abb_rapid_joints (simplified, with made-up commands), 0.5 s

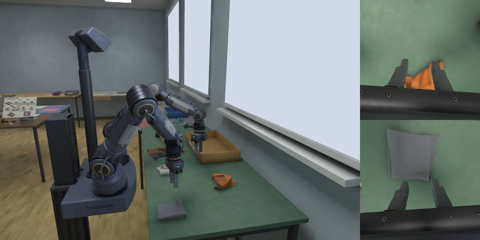R joints 14 28 31 124 -50 50 43, 359 -167 131, 0 -5 -100, -19 98 -5, 40. L joints -10 49 14 74 -32 69 -12, 551 72 182, -1 0 -100, 72 69 -1, 41. Torso joints 596. Base. Camera 198 -1098 688, 19 95 -25, 98 -20 0
T_ROB_R: MoveAbsJ [14.1,28.3,31.1,124.2,-50.4,50.4,43.3], v10, fine, tool0;
T_ROB_R: g_MoveTo 40.3;
T_ROB_L: MoveAbsJ [-9.7,48.9,14.2,74.3,-31.7,68.6,-12.0], v10, fine, tool0;
T_ROB_L: g_MoveTo 41.1;
Set_torso [596.0];
Set_base [0.0,0.0,0.0];

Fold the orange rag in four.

T_ROB_R: MoveAbsJ [17.0,30.9,33.8,113.3,-48.6,52.0,26.3], v150, fine, tool0;
